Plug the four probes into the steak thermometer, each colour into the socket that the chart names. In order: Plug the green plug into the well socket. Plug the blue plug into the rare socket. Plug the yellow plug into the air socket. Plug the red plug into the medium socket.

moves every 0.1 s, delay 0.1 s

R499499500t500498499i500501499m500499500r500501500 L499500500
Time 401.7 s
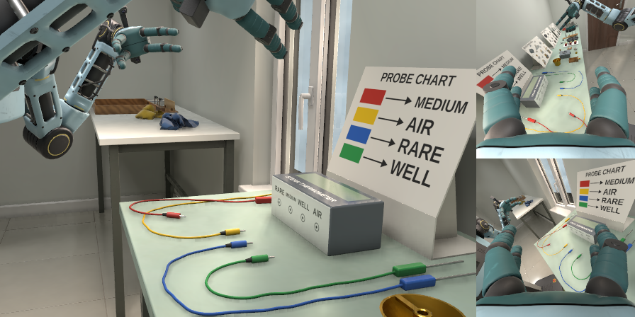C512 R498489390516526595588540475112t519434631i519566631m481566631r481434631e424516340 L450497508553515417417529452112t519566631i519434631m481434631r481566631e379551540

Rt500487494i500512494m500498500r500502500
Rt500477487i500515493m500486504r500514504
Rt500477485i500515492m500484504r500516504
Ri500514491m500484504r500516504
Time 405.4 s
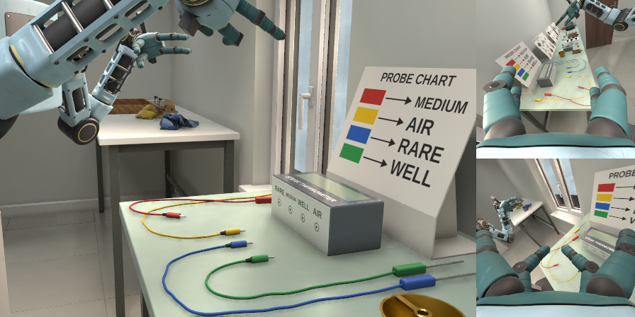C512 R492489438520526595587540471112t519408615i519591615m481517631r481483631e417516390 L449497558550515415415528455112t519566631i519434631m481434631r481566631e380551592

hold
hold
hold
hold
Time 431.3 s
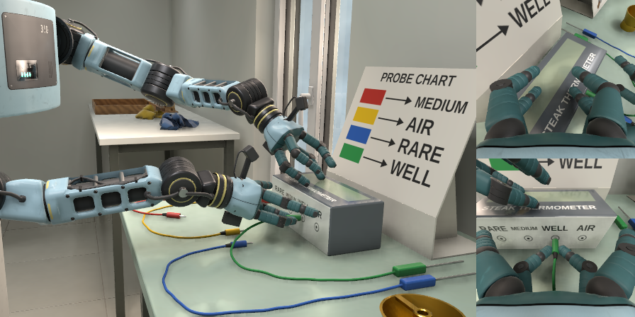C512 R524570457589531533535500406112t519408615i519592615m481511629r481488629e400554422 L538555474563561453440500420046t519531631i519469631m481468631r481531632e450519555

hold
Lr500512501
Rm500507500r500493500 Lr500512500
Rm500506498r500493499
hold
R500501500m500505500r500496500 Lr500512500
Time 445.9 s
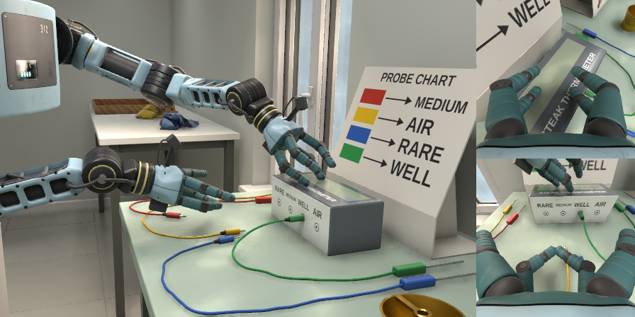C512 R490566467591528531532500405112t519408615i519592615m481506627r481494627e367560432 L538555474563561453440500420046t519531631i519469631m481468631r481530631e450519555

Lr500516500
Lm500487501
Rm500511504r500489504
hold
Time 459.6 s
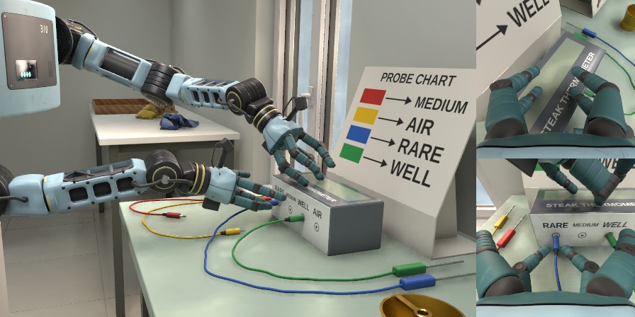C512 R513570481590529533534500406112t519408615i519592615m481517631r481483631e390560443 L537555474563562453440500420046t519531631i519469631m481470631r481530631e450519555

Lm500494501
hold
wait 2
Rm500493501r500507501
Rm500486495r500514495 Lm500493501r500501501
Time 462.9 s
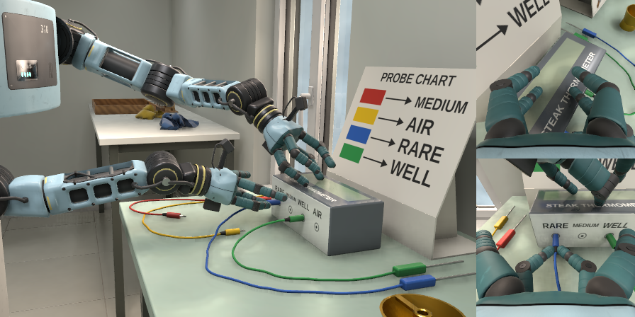C512 R513570481590528533535500406112t519408615i519592615m481509629r481491629e390560442 L538555474563561452440500420046t519531631i519469631m481470631r481531631e450519555

Rm500506499r500494499 Lm500489501
Lm500488501
Rr500494499
Rm500508500r500492500
Rm500505502r500495502 Lm500487501
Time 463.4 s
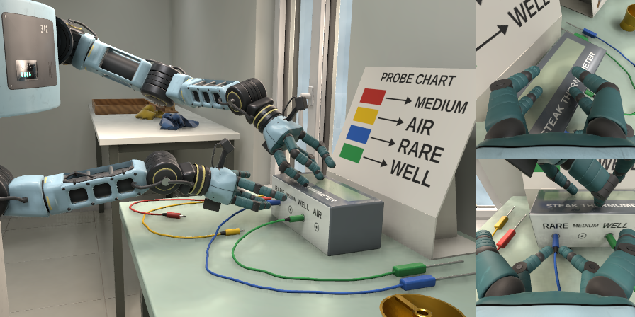C512 R513570481590528533535500406112t519408615i519592615m481514628r481486628e390560442 L538555474563561453440500420046t519531631i519469631m481470631r481531631e450519555

Rm500502502r500498502
Rm500499502r500501502
Rr500501502 Lm500486501
Rm500499501
hold
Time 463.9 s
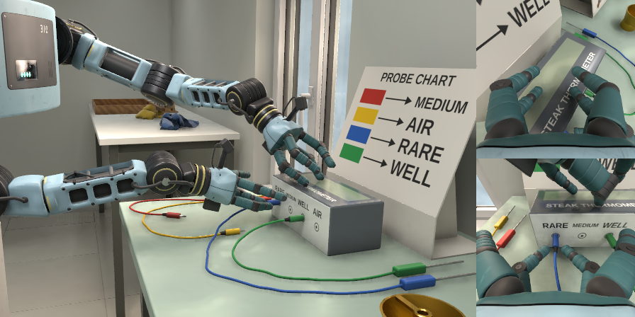C512 R513570481590528533535500406112t519408615i519592615m481517630r481483631e390560442 L538555474563561453440500420046t519531631i519469631m481470631r481531631e450519555

hold
R495493497 Lm500485501
R489486493
R480482485
R475483478500501501500
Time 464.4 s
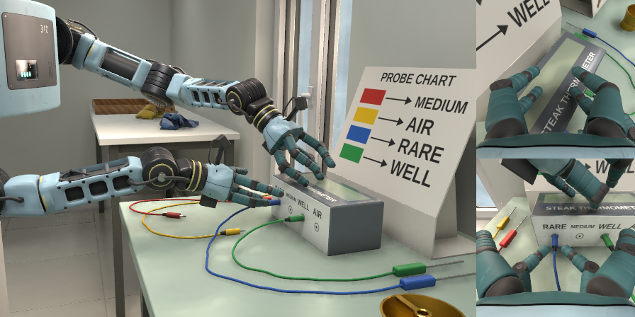C512 R511567480590528533535500406112t519408615i519592615m481517631r481483631e389560442 L537555474563561453440500420046t519531631i519469631m481470631r481531631e450519555

R473489471
R473497468499501501500 Lm500484500
R476506469499500501500 L501509502
R480513473499500502500
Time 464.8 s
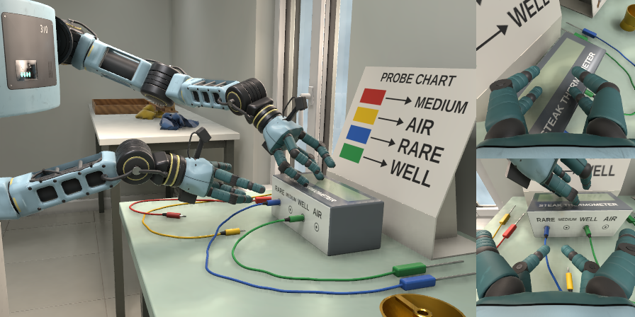C512 R501564470590529532534500406112t519408615i519592615m481517631r481483631e380561436 L537555474563561453440500420046t519531631i519469631m481469631r481531631e450519555

R486518479
R491520485500501501500
R495519490 Lm500490501
R497516495 Lm500491501r500508501
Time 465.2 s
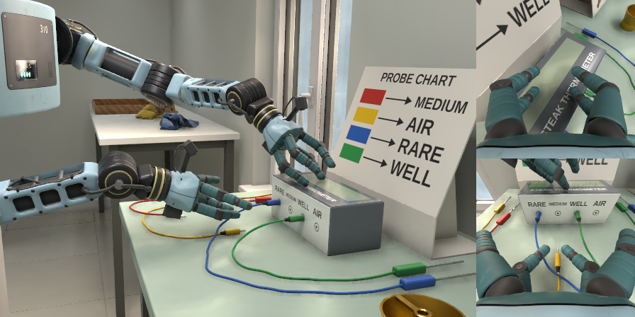C512 R496569463590531532533500406112t519408615i519592615m481517631r481483631e374560428 L537555474563562453440500420046t519531631i519469631m481465631r481531631e450519555

R499511498 Lm500492501
Lm500493501
hold
Lm500494501
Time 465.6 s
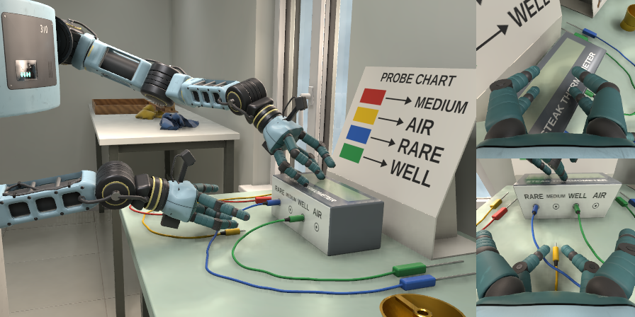C512 R496573462590531532533500406112t519408615i519592615m481517631r481483631e372560427 L538555474563562453440500420046t519531631i519469631m481465631r481531631e450519555

Lm500494501
Lm500495501
Lm500496501
hold
Lm500497500r500507500
hold
Lm500497500
Lm500498501
Lm500498501r500505501
hold
R501501500 Lm500499501
R506503501
R510505502 Lr500504501
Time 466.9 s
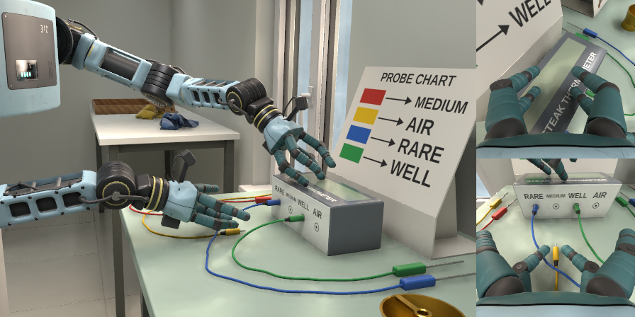C512 R496573462590531531533500406112t519408615i519592615m481517631r481483631e372560427 L538555475563562453440500420046t519531631i519469631m481467631r481533631e450519555

R509508502 Lm500500501
R504511501
R499511500 Lm500501500r500503501
R496510499
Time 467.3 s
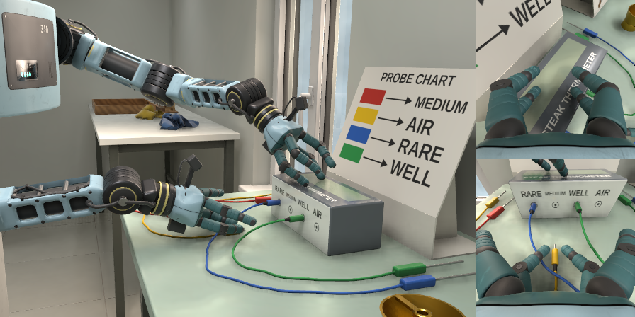C512 R499576462590531531533500406112t519408615i519592615m481517631r481483631e375560428 L538555475563562453440500420046t519531631i519469631m481467631r481533631e450519555

R495507499 Lm500501500
R494504498 Lm500502500r500502501
hold
hold
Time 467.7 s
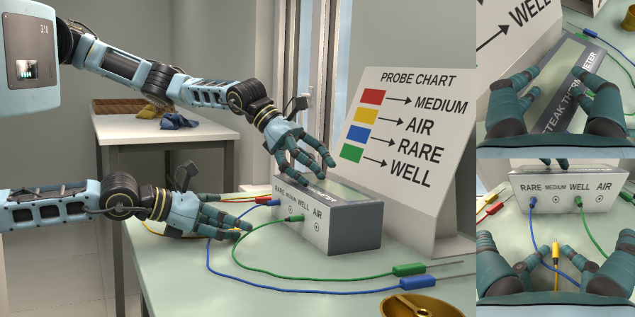C512 R497578462590531531533500406112t519408615i519592615m481517631r481483631e374560427 L538555475563562453440500420046t519531631i519469631m481467631r481533631e450519555

Lm500503500r500501501
hold
Lm500504500
hold
Lr500500501
Lm500505500
hold
R500501499 Lm500506500
Lr500499500
hold
Rr500501500 Lm500507500
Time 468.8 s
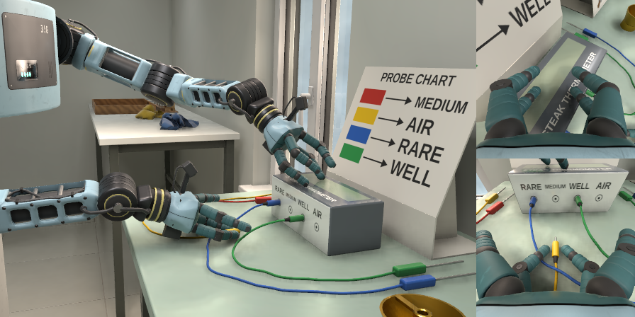C512 R496578462590531531533500406112t519408615i519592615m481517631r481482631e373560427 L538555475563561453440500420046t519531631i519469631m481467631r481533631e450519555

Rm500500501r500502500
Rr500503499 Lr500498500
Rm500486495r500500499 Lm500507499
Rr500510498 Lm500508499r500497500
Rr500514494
Rm500493497r500509499
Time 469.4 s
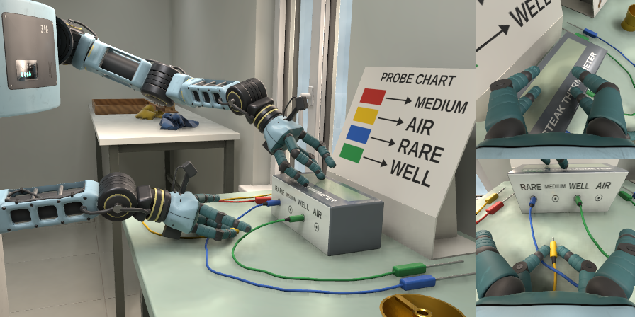C512 R496578462590531531533500406112t519408615i519592615m481508628r481484631e373560427 L538555475563561453440500420046t519531631i519469631m481467631r481533631e450519555

Rr500514494 Lr500496500
Rr500514494 Lm500509499
Rr500514494 Lr500495500
hold
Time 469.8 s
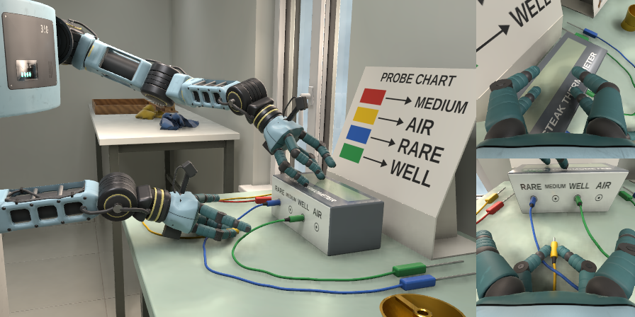C512 R496578462590531531533500406112t519408615i519592615m481509629r481486631e373560427 L538555475563561453440500420046t519531631i519469631m481467631r481533631e450519555

Rm500492497
Rr500512495 Lm500510499r500494500
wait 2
R504493501e505499497 Lr500493500
R509485501e510500498 Lm500511499
R516475498e516499498 Lm500511498r500493499
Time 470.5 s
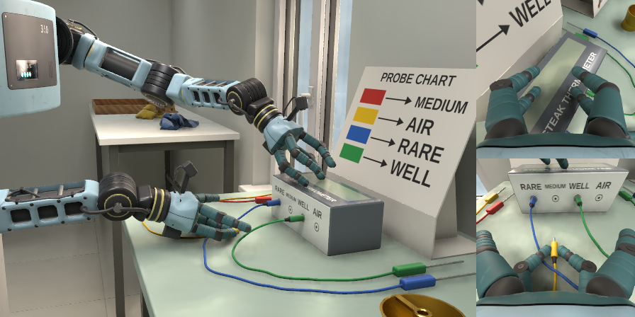C512 R497578462590531531533500406112t519408615i519592615m481509629r481486631e373560426 L538555475563561453440500420046t519531631i519469631m481467631r481533631e450519555

R521469493e522499496 Lr500493499
R526468486e527496490 Lm500512498
R529471479500499500500e530494483
R530479472e531490477 Lr500492500
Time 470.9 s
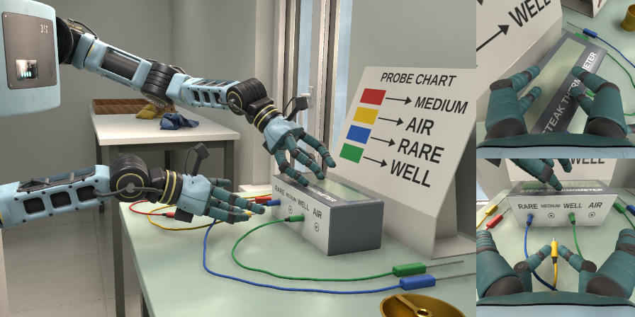C512 R503568460590531531533500406112t519408615i519592615m481510629r481486631e380560425 L538555475563561453440500420046t519531631i519469631m481468631r481533631e450519555

R531486467
R531496466
R530504468
R527512475 Lr500493499
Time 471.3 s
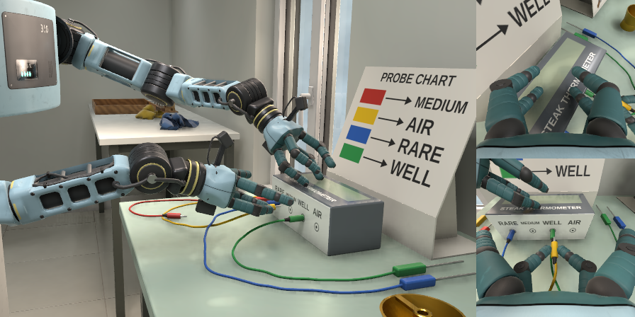C512 R514563450589531532534500406112t519408615i519592615m481510629r481486631e391556417 L538555474563562453440499420046t519531631i519469631m481473630r481531631e450519555

R524516482 Lm500505500
R519517491 Lm500504500
R514515497 Lm500503500
R508509501 Lm500502500
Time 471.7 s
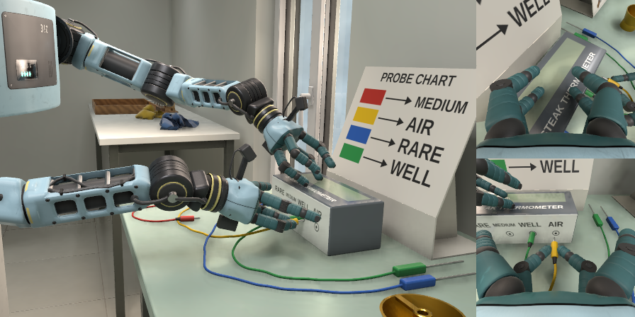C512 R523567443589531532534500406112t519408615i519592615m481510629r481486631e398551412 L538555474563562453440499420046t519531631i519469631m481473630r481531631e450519555

R504505501 Lm500501500
Lm500500501
Lr500494500
Lm500499501
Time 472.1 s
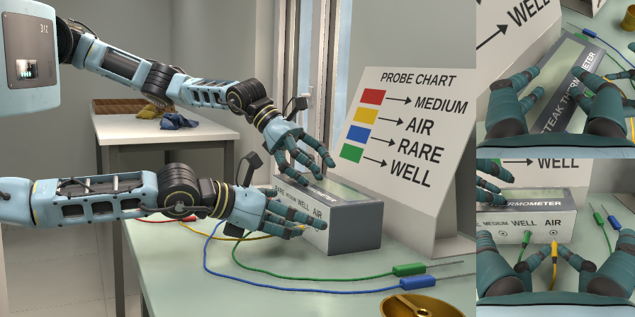C512 R525569443589531532534500406112t519408615i519592615m481510629r481486631e400551413 L537555474563562453440500420046t519531631i519469631m481473630r481531631e450519555

Lm500498501
R501500501 Lm500497501
Lr500495500
R502500503500499500500 Lm500496501
Lm500495501
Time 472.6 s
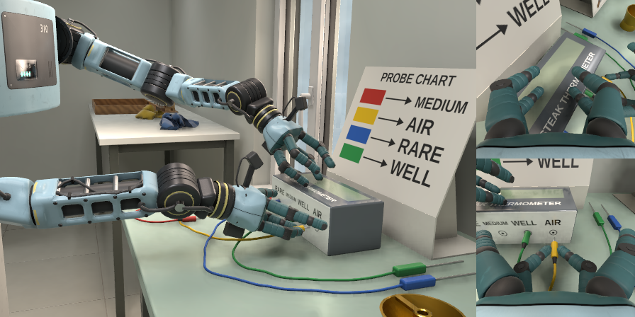C512 R525569443589531532534500406112t519408615i519592615m481510629r481486631e400551413 L537555474563562453440500420046t519531631i519469631m481472631r481530631e450519555

Lr500496500
Lm500494501
Lm500494501r500497500
Lm500493501
Lm500492501
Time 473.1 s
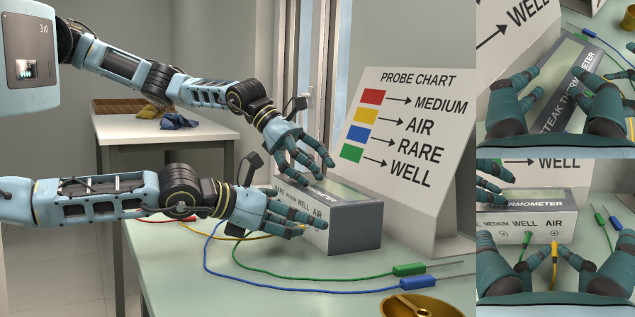C512 R525569443589531533535500406112t519408615i519592615m481510629r481486631e401551412 L537555474563562453440500420046t519531631i519469631m481472631r481530631e450519555

Lr500498500
Lm500491501
Lr500499500
Lm500490502
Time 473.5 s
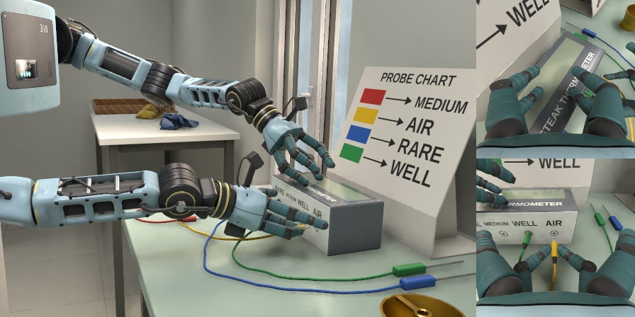C512 R525569443589531533535500406112t519408615i519592615m481510629r481486631e401551412 L537555474563562453440500420046t519531631i519469631m481471630r481529631e450519555

hold
Lm500489502r500500501
hold
Lm500488502r500501501
Lm500488501
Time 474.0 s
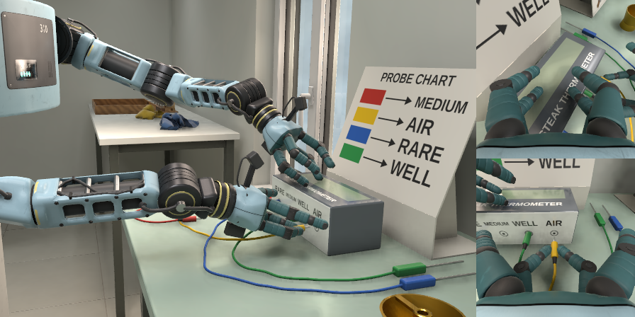C512 R525569443589531533535500406112t519408615i519592615m481510629r481486631e401551412 L537555474563562453440500420046t519531631i519469631m481471631r481529631e450519555

Lm500487501r500502500
hold
Lm500486501r500503500
hold
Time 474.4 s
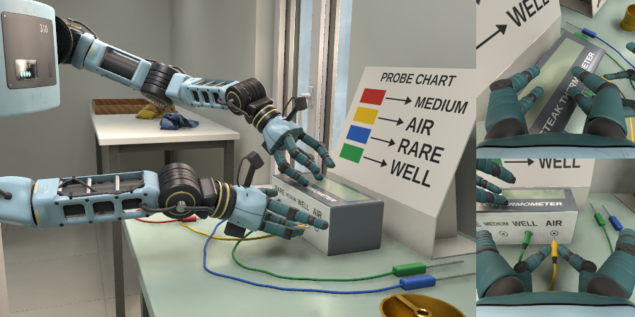C512 R525569443589531533535500406112t519408615i519592615m481510629r481486631e401550412 L537555474563562453440500420046t519531631i519469631m481471631r481529631e450519555

Lm500485502r500503501
Lm500484501r500504501
hold
Lm500483501
R502500502500501500500 Lr500505501
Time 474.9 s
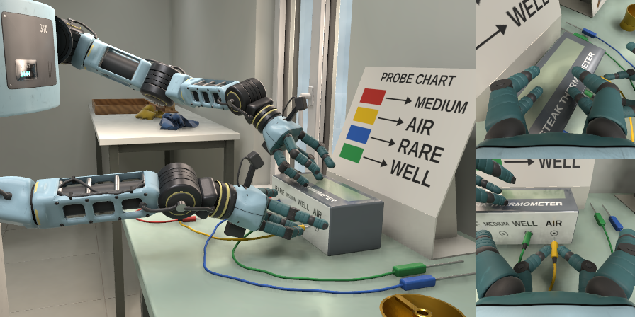C512 R525569443589531533535500406112t519408615i519592615m481510629r481486631e401550412 L537555474563562453440500420046t519531631i519469631m481471631r481529631e450519555

R505500504 Lm500483501
R508500505500502500500 Lr500506501
R509500504 Lm500483501
R508501504
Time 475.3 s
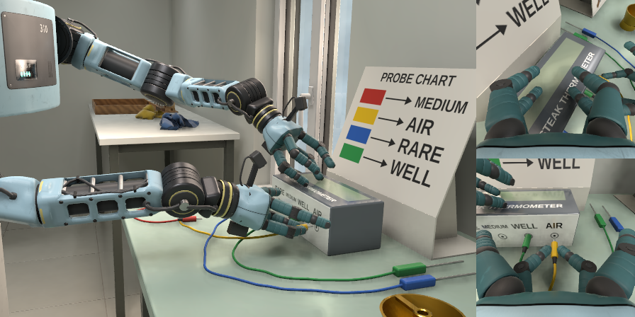C512 R527569444590531532533500406112t519408615i519592615m481510629r481486631e402551414 L537555474563562453440500420046t519531631i519469631m481470631r481529631e450519555

R508501503 Lm500483501r500507501
R507501503 Lm500482501
R507500503 Lr500508501
R505500503
